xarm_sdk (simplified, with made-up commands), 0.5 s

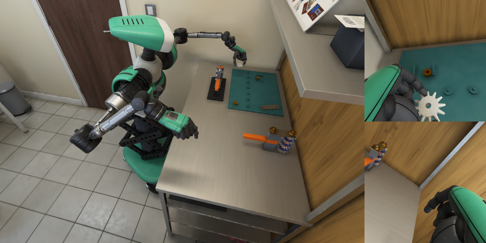R 414 -404 253, 31 1 -95, 95 0 31, 39, tips 15 10 125, 16 84 126, 7 44 74, -10 40 66, -21 39 59. L 564 463 123, 17 -41 -90, -92 -39 0, 28, tips 15 -16 124, 15 -73 125, 6 -44 63, -10 -42 57, -22 -41 52. Base. Camera 542 -860 815, -21 67 -71, 96 30 -1
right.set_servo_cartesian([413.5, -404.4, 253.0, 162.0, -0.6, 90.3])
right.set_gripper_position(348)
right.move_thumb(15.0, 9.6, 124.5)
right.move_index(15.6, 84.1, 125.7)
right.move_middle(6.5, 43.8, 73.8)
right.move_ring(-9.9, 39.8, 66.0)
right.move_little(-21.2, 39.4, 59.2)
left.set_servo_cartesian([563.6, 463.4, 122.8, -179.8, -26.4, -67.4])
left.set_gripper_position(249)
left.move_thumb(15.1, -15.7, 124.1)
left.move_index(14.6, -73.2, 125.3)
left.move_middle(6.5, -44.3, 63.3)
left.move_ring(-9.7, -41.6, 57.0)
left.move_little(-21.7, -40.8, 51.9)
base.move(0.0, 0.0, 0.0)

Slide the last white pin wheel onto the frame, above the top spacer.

right.set_servo_cartesian([413.5, -404.4, 253.2, 161.9, -0.5, 90.2])
right.set_gripper_position(350)
right.move_thumb(15.0, 9.7, 124.6)
right.move_index(15.6, 84.3, 125.7)
right.move_middle(6.5, 43.8, 73.9)
right.move_ring(-9.9, 39.9, 65.6)
right.move_little(-21.0, 39.3, 59.2)
left.set_servo_cartesian([468.1, 426.7, 188.4, -180.3, -26.0, -48.9])
left.set_gripper_position(114)
left.move_thumb(15.4, -24.4, 123.1)
left.move_index(15.5, -65.4, 124.2)
left.move_middle(6.5, -44.3, 63.2)
left.move_ring(-9.8, -41.8, 56.8)
left.move_little(-21.1, -40.4, 52.1)
